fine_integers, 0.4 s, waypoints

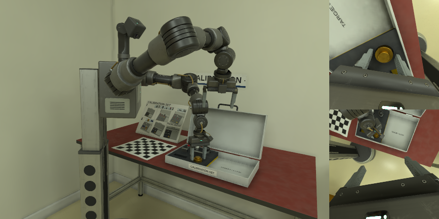R 499 -275 401, 3 34 -94, 100 -9 0, 110. L 471 -62 65, 0 0 -100, -96 -28 0, 62. Base. Camera 231 -1227 553, 4 98 -19, 100 -3 3
49944,-27497,40101,-21290,-19439,-3698,11000,47119,-6151,6542,-25126,18806,-46,6221,0,0,0

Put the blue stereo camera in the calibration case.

49915,-27502,40125,-21297,-19449,-3717,11000,47710,-4553,14603,-25112,18801,-115,6221,34,-1,0
